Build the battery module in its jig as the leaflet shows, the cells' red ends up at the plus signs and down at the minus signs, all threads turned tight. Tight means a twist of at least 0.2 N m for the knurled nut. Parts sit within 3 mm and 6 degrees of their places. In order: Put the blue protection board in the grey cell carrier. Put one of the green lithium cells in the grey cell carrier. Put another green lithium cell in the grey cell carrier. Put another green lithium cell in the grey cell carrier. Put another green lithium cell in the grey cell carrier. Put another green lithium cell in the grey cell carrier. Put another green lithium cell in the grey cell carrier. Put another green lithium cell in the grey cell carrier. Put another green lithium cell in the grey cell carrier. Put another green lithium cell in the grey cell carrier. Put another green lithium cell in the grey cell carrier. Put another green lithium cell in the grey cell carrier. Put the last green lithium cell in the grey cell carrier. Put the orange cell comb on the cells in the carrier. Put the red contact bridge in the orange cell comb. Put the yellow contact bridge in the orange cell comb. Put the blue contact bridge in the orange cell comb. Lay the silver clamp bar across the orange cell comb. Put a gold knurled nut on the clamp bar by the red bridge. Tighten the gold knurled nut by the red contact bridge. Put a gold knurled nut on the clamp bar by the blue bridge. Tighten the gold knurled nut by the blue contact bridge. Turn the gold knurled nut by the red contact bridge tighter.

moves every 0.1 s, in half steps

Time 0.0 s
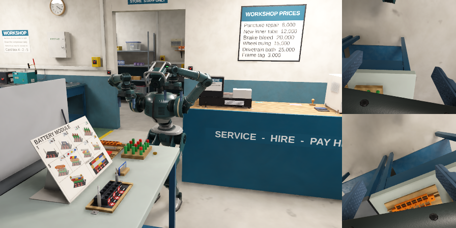C513 R418600709500600501592500460110e383557774 L504584705500600500592499461110e565551741

hold
R500498500 L500496500
R500490500e500490500 L500490500e500490500
R500478500e500476500 L500478500e500478500
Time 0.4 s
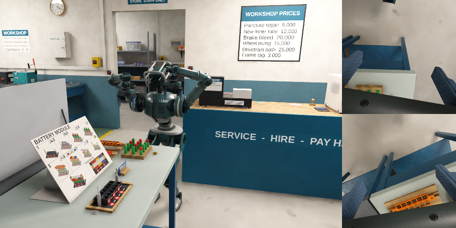C513 R417598709500600501592500460110e383556774 L504583704500600500592499461110e565550741

R500466500e500466500 L500468500e500466500
R500458500e500460500 L500460500e500460500
R500452500e502456501 L500452500e497456501
R500450500e502456501 L500448500e497456501
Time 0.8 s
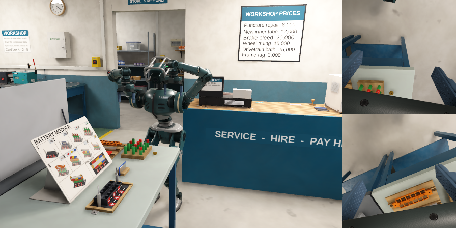C513 R417588709500600501592500460110e383548774 L504573704500600499592499461110e565542741

R500456500e500458500 L500454500e498458499
R500456500e500458500 L500458500e500458500
R500458500e500458500 L500458500e500458500
R500460500e500458500 L500460500e500458500
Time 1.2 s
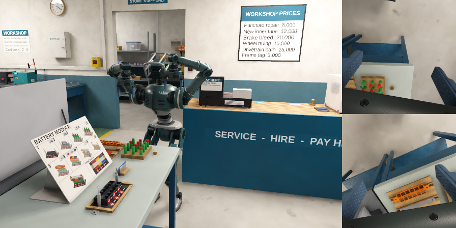C513 R417579709500600501592500460110e383538774 L504563704500600499592499461110e565533741

R500460500e500460500 L500460500e500460500
R500460500e500460500 L500462500e500460500
R500460500e500460500 L500460500e500460500
R500460500e500460500 L500460500e500460500
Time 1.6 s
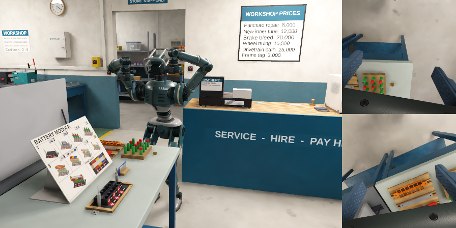C513 R417570709500600501592500460110e383529774 L504555704500600499592499461110e565524741

R500460500e500460500 L500460500e500460500
R500462500e498460499 L500462500e500460500
R500462500e500460500 L500462500e500460500
R500462500e500460500 L500460500e500460500
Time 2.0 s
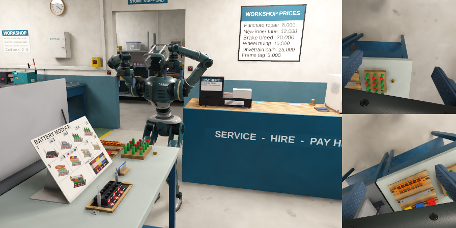C513 R417562709500600501592500460110e383521774 L504546704500600500592499461110e565515741

R500460500e500460500 L500460500e500460500
R500460500e500460500 L500460500e500460500
R500458500e500460500 L500460500e500460500
R500460500e500460500 L500460500e500460500
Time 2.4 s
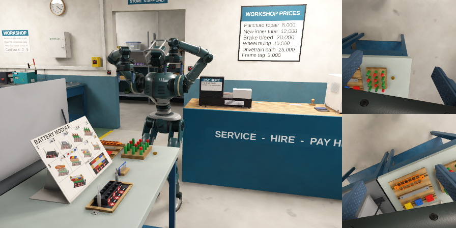C513 R417553709500600501592500460110e383512774 L504537704500600500592499461110e565507741

R500464500e498460499 L500462500e503460499
R500470500e496460499 L500470500e505462498
R500480500e496472499 L500482500e505472498
R500492500e498488499 L500492500
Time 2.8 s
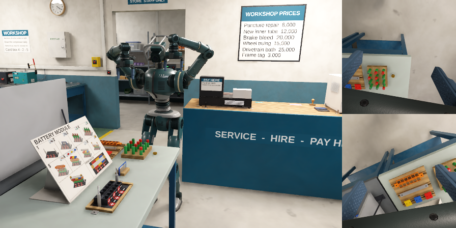C513 R418547709500600501592500460110e383504774 L504532705500600500592499461110e565499741

hold
hold
hold
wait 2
B502502502
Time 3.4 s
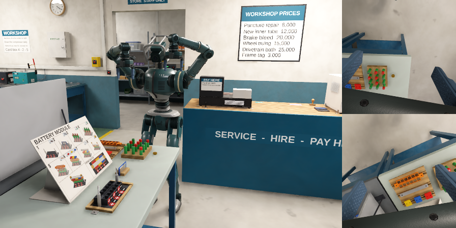C513 R418547709500600501592500460110e383504774 L504532704500600499592499461110e565499741

L500500500 B504506505
B507509507
B509512509
B511514512
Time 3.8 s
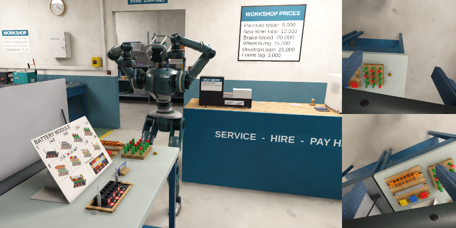C513 R422547703500600501593500462110e385504769 L509532701501600499593499463110e569499739

B513517515
B515520517
B517523519
B519525521
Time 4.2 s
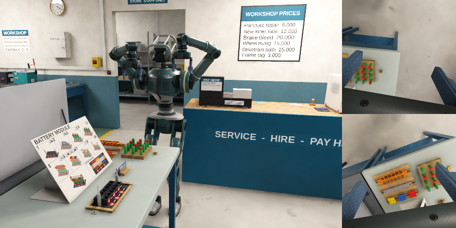C513 R434547690500600501595500467110e393504755 L520532693501600499595499468110e577499734

B521527522
B522529524
B523531526
B525534528
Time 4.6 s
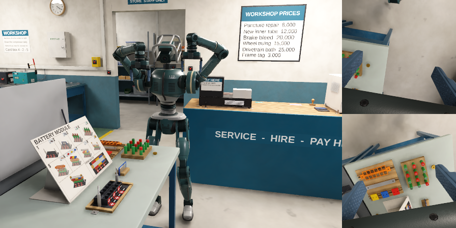C513 R450547674500600501597500475110e404504735 L536532682501600499597499475110e590499728

B526536530
B527537531
B528538532
B529539532
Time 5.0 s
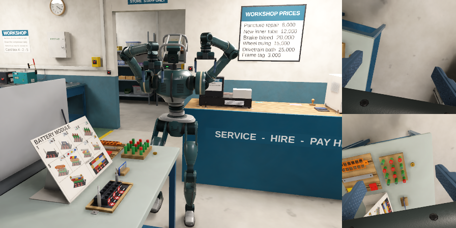C513 R474547654500600501599500484110e422504712 L558532671501600500599499485110e607499722

B529540532
B530540533
B530541534
B530541534
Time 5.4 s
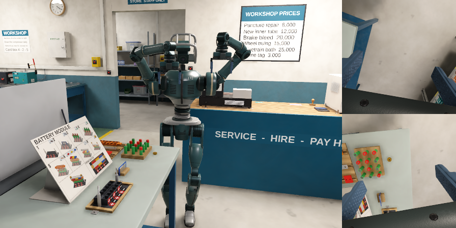C513 R500547636500600501600500494110e443504688 L583532661501600500600499495110e626499717

B530541534
B529540533
B529539532
B528539532
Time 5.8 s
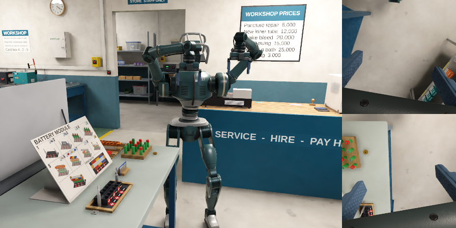C513 R528547621500600501600500504110e466504667 L608532654501600500600499505110e646499714

B528538532
B527536530
B526535529
B524533528
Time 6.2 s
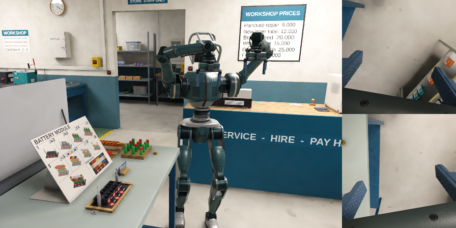C513 R555547610500600501599500513110e489504650 L631532650501600500599499514110e664499713

B524532527
B522529524
B520527522
B519525521
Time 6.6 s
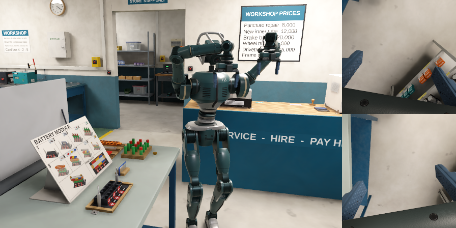C513 R577547602500600501598500520110e509504637 L650532648501600500598499521110e678499714

B517522519
B515520516
B513517514
B510514512
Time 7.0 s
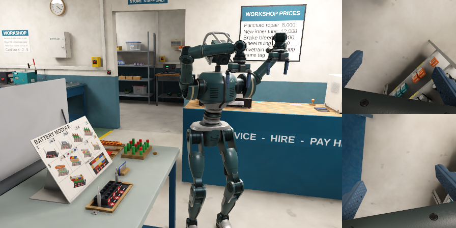C513 R592547599500600501597500525110e523504630 L663532648501600500597500525110e688499714

B508511509
B506508507
B504505504
hold
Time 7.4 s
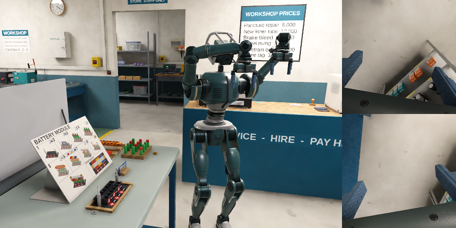C513 R598547597500600501596500526110e529504627 L668532648501600500596500527110e693499715

B504501497
B510502491
B517504483
B524505475
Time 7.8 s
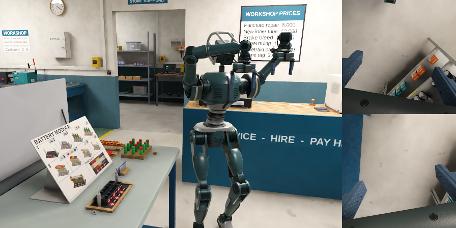C513 R596547593500600500597500523110e529504625 L668532641501600500597499524110e695499709

B531506468
B538507461
B544508455
B550508449
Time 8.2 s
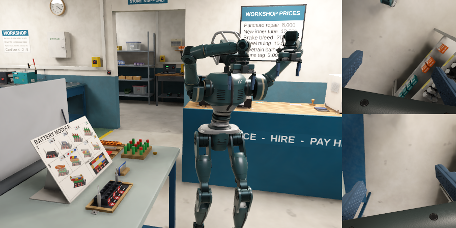C513 R589547576500600500599500511110e526504617 L666532615501600500599499512110e700499682

B554509444
B559509439
B563510436
B566510433
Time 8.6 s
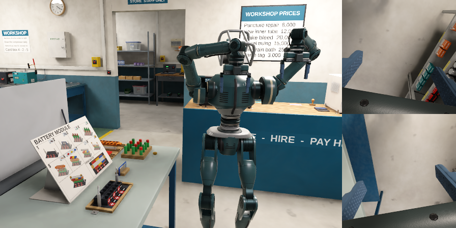C513 R574547553500600501600500492110e520504605 L657532578501600500600499493110e703499638

B569511428
B570510427
B571510427
B572510427
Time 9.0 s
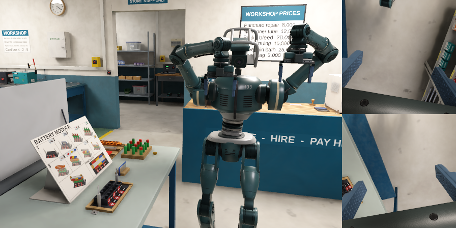C513 R551547531500600501596500471110e510504593 L637532536500600500596499472110e696499586

B572511426
B570511428
B568510430
B565510433
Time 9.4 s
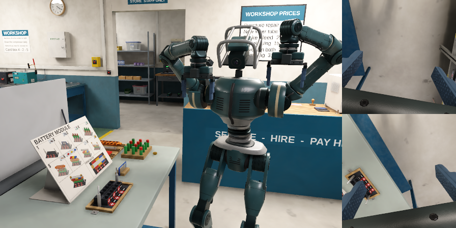C513 R525547513500600501587500451110e498504583 L610532500500600500588499452110e678499536

B562510436
B557509441
B553508445
B547508451
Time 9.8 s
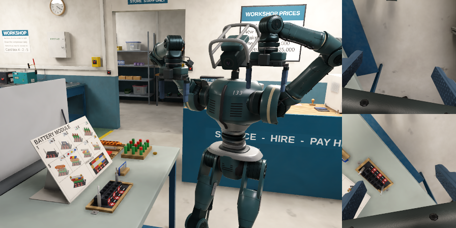C513 R500547504501600501577500436110e486504577 L582532476500600500578499437110e654499498

B542508457
B535507464
B528505470
B522504477
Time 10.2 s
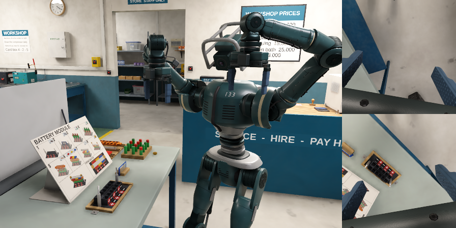C513 R486547500501600501570500429110e478504574 L564532464500600500571499429110e636499477

B515503485
B507502493
hold
hold
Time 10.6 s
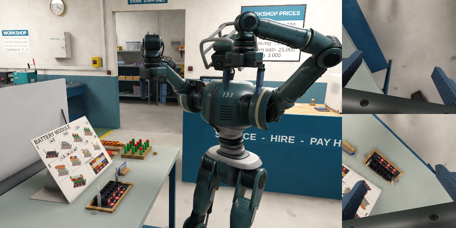C513 R483547500500600500569500427110e476504574 L561532462500600499569499428110e631499471

hold
hold
hold
hold
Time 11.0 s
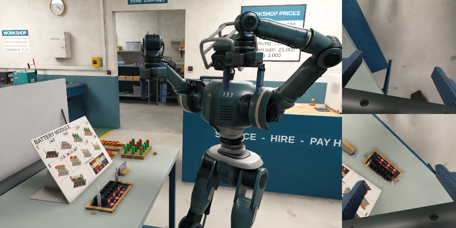C513 R483547500500600500569500427110e476504574 L561532462500600499569499428110e632499472

R499502502500500500460
R491514514500506500460
R479530526500514500460
R468544539500532500460
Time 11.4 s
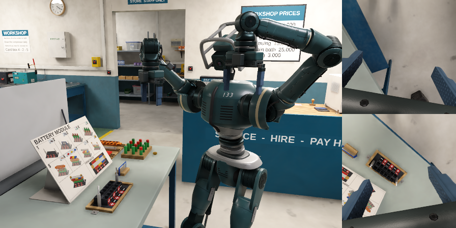C513 R480552504500600501563500422084e474505577 L561532462500600499569499428110e632499471

R460554549500550500460
R457560552498562499460e478506558
R459558551498568499460e485504556
R459558551500572500500e487506551
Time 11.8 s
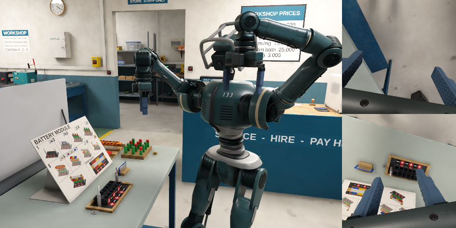C513 R471564515501600500521500402048e469507589 L561532462500600499569499428110e632499471

R459558551500572500500e484512547
R459558551500572500500e475528548
R459558551500572500500e469540548
R459558551500570500500e464554548
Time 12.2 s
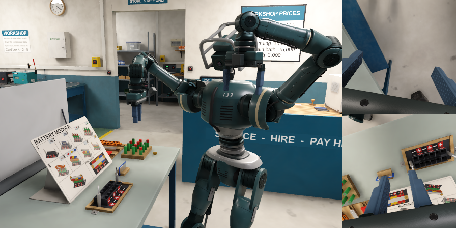C513 R462577526500600500468500405031e464512599 L561532462500600499569499428110e632499472

R459558551500572500500e466558549
R459558551500572500500e471558549
R459558551500572500500e480550546
R459558551500572500500e484552547
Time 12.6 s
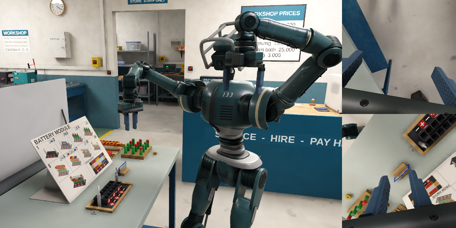C513 R454590537500600500424500435031e458524610 L561532462500600499569499428110e632499471

R459558551500572500500e487558546
R460560549500570500500e490556543
R462564548500568500500e495548536
R464568544500566500500e496550537
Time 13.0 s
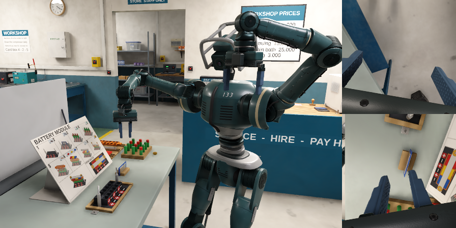C513 R445603548500600500402500482031e456536620 L561532462500600499569499428110e632499472

R467574541500562500500
R469584537500554500500
R473592530500542500500e497546514
R481596521500526500500
